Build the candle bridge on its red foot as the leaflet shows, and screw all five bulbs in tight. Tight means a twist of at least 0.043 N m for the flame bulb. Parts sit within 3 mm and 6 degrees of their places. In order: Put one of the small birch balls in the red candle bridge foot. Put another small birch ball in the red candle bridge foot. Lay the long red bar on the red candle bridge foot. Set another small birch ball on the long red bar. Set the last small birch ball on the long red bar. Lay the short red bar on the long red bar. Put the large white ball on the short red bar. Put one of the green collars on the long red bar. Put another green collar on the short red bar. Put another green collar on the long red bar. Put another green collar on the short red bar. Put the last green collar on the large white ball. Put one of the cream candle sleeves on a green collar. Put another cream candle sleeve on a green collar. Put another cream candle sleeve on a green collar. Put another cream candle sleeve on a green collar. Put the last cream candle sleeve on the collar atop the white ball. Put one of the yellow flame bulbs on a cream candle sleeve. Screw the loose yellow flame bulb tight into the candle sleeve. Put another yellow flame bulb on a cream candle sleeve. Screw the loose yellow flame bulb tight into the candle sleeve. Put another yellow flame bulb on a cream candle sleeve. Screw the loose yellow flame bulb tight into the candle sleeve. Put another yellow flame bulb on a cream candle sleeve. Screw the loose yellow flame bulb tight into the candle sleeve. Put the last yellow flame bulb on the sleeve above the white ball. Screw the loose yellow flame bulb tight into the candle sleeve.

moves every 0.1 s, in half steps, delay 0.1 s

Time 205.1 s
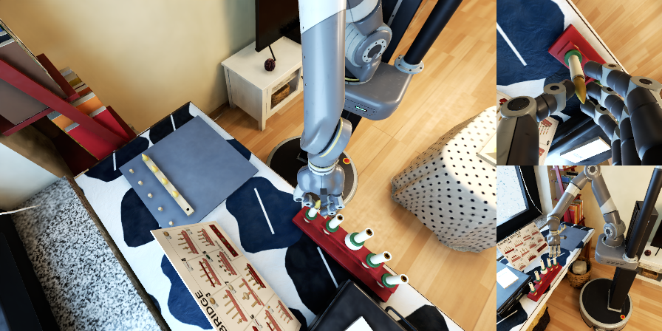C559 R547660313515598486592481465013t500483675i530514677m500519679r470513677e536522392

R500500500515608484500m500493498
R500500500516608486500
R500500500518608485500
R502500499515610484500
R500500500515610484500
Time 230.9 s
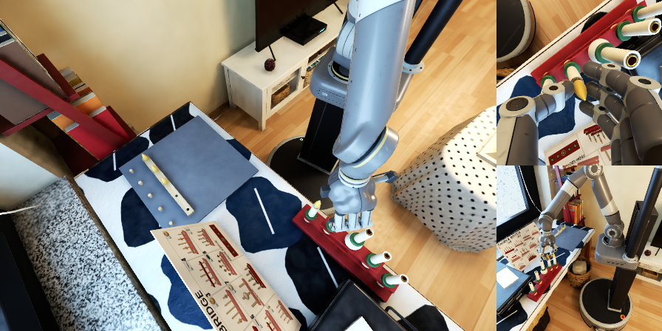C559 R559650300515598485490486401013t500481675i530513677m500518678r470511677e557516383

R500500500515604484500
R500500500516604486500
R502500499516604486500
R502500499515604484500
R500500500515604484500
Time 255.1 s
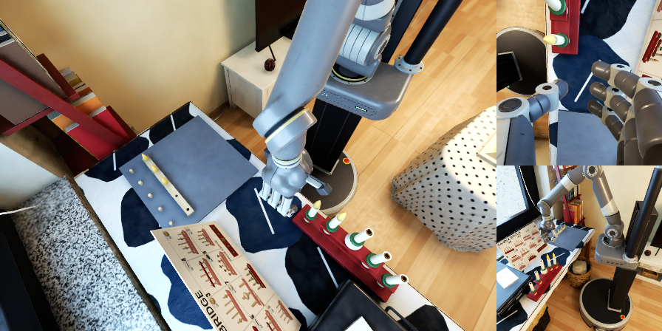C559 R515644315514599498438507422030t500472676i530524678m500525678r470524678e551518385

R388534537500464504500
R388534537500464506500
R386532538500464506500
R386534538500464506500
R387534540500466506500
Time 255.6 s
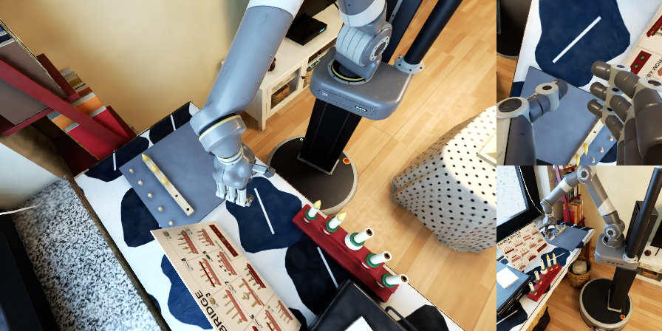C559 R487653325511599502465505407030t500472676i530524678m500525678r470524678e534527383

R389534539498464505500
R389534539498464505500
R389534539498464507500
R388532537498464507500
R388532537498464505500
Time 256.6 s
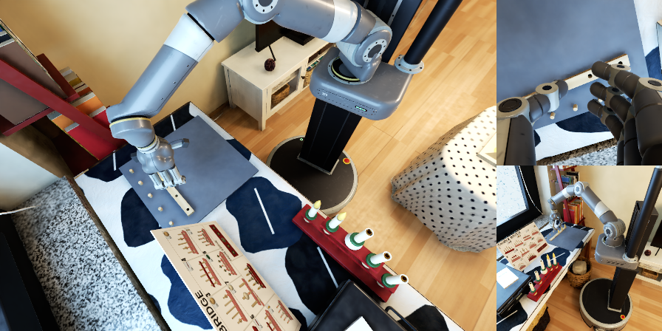C559 R424672346502600502533501406030t500472676i530524678m500525678r470524678e500562390

R424552526497472503500
R454542515498480505500
R482520504
R497500499499498503500
hold
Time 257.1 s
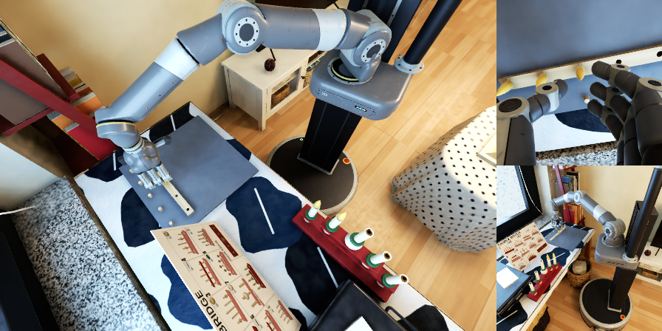C559 R413680350500600500547500412030t500472676i530524678m500525678r470524678e494575391

R499500498
hold
hold
hold
R502542499
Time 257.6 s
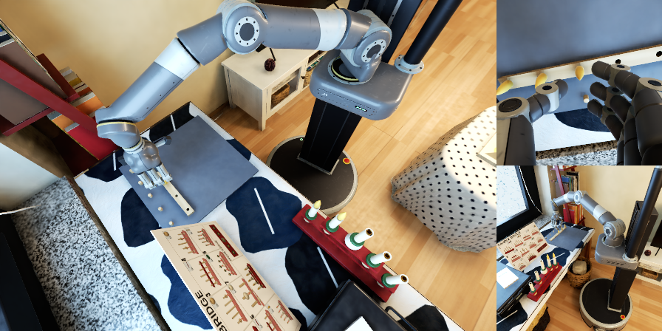C559 R412680350500600500547500412030t500472676i530524678m500525678r470524678e494575391

R503580501
R503574501
R500538500499500503500t500504500i500497501m500496500r500497501
R502514499t500505500i500496501m500495500r500496501
R500506500t500505500i500495500m500495500r500496500
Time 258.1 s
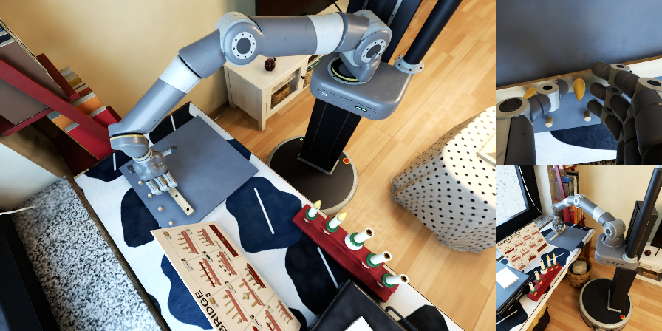C559 R413694350500600500547500412024t500475676i530523678m500522678r470522678e493583390

Rt500505500i500494500m500495500r500494500
Rt500505500i500494500m500495500r500494500
Rt500505500i500494500m500495500r500495500
Rt500505500i500495500m500495500r500495500
Rt500502499i500499499m500498499r500499499
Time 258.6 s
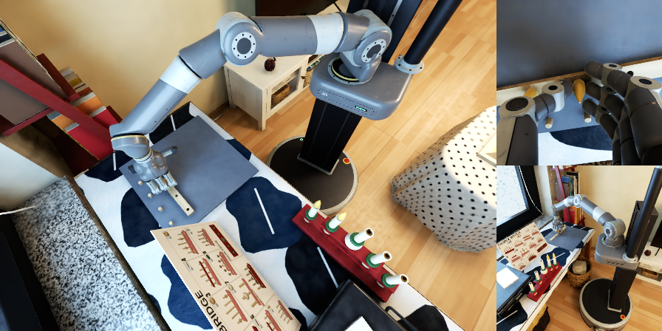C559 R413694350500600500547500412014t500480676i530514678m500518679r470515678e493583390

R500490500
R502474499
R500452500t500504499i500498500m500495499r500498500
R508434497
R535428474500490500500
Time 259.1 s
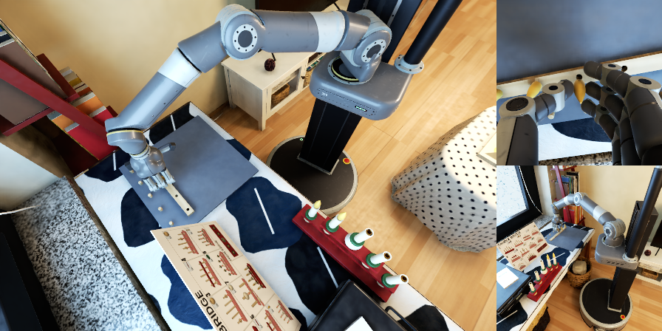C559 R413685350499600500547500412013t500481676i530513678m500518679r470513678e494576391

R568432447502478499500
R590444431502472499500e534426488
R596460424501472497500e538436486
R598470425499472498500
R599472423499472498500
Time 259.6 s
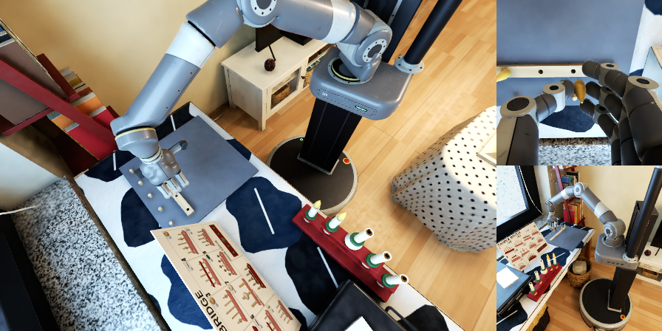C559 R439670330499600499569500428013t500481676i530512678m500518679r470512678e504555388

R601472422502474499500
R599472423502474499500
R599474423499474498500
R598474424499472498500
R600474425501472497500
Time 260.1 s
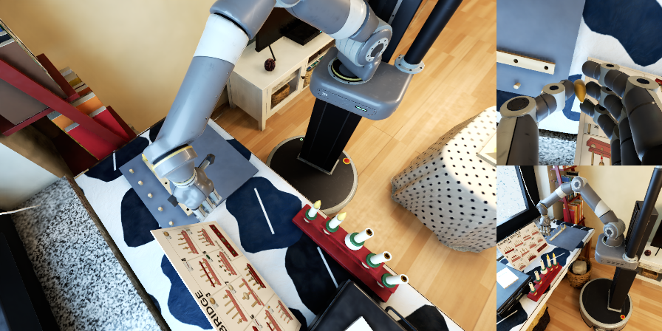C559 R464663311499600500584500446013t500481676i530512678m500518679r470512678e516545380

R600474425502474499500
R602474428500474500500
R605472433499474498500
R608472439499474498500
R612474444500472500500
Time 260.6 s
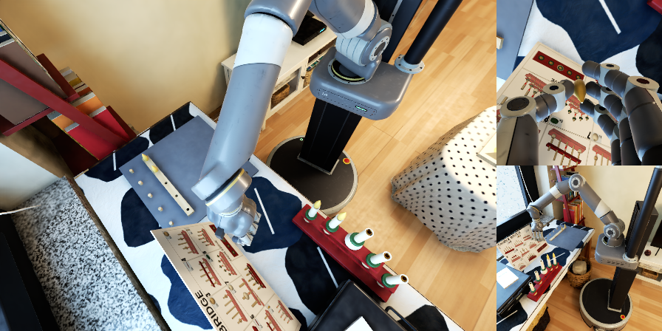C559 R493656291500600500595500469013t500481676i530512678m500518679r470512678e527539371

R614474450500472500500
R618472455499474498500
R618472461499474498500
R620474467502472499500
R621474470502472499500
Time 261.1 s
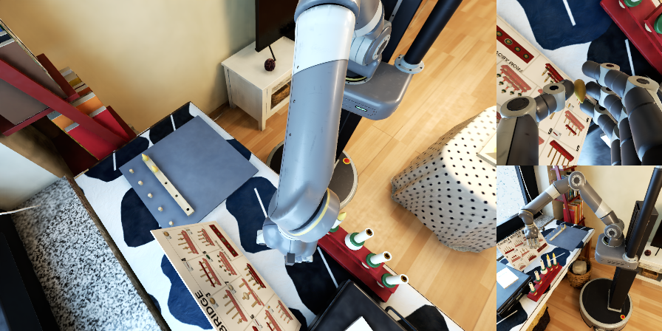C559 R529648279500600500600500498013t500481676i530512678m500518679r470512678e539534366

R621474470500474500500e536490487
R622474472499474498500
R620474473499474498500
R621474470500472500500
R622474472500472500500
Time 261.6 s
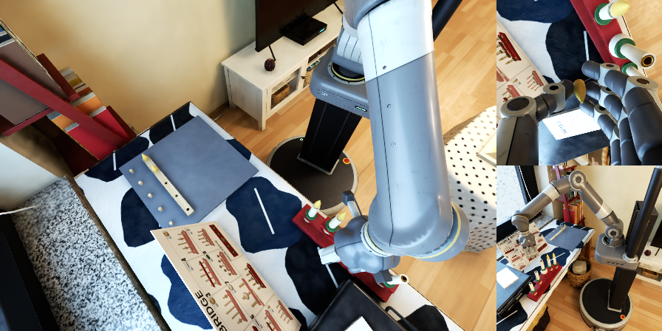C559 R563641271500600500597501524013t500481676i530512678m500518679r470512678e550532361

R622480472500474500500
R622488472499474498500
R620510473499474498500
R610534474500474500500
R577560482500476500500
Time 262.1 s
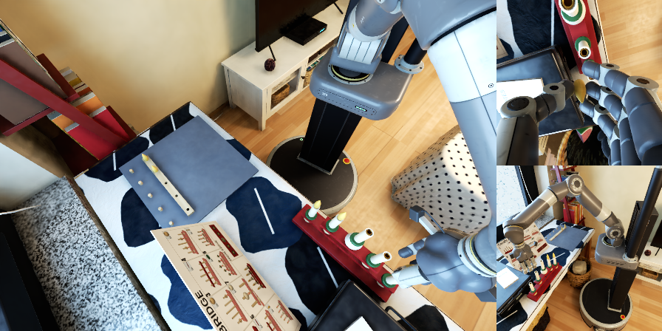C559 R595644264499600500588500547013t500481676i530512678m500518679r470512678e562537351

R541570491500480500500
R514546497499488498500
hold
hold
hold
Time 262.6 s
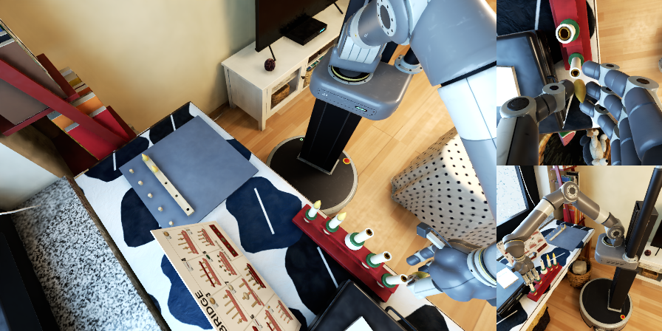C559 R598652263500600500584500553013t500481676i530512678m500518679r470512678e563542346

R494512496498502501500m500494497
R492522495m500493497
R494522496t500504499r500499500
R497514499
R501516502m500494498
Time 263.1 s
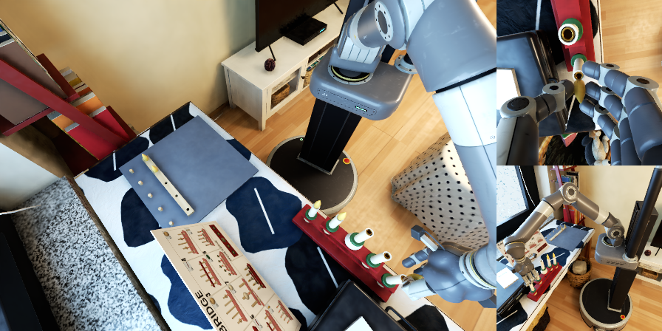C559 R597656262500600500585501553013t500481676i530512678m500517678r470512678e563544344

R501520502
R500520500
R500514500
R500508500
R500506500500508500500
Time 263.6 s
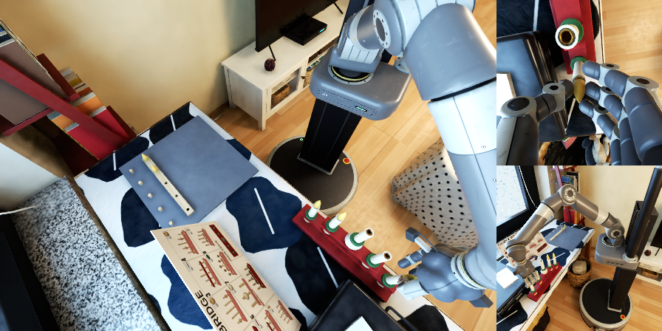C559 R597660262500600500585501553013t500481676i530512678m500517678r470512677e563545343

R502504499505546507500
R501504497509586514500
R501504497509604518500e552516479
R501504497506608521500
R501504497502608523500
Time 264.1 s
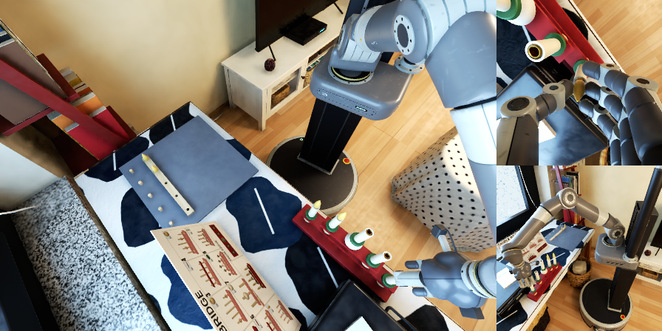C559 R597660262491599509598511481013t500481676i530512678m500517678r470511677e574548339

R500502500498608522500
R500502500492604520500
R499502503488600519500
R499502503487598516500
R499502503486600514500
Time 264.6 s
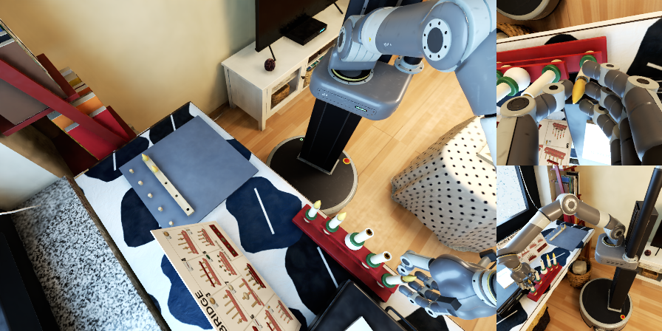C559 R597661262485598514535518408013t500480677i530512678m500517678r470511677e584549338

R499502503485602516500
R501502502485602516500
R500502500484600514500e518498502
R500502500486600514500
R500502500486600514500
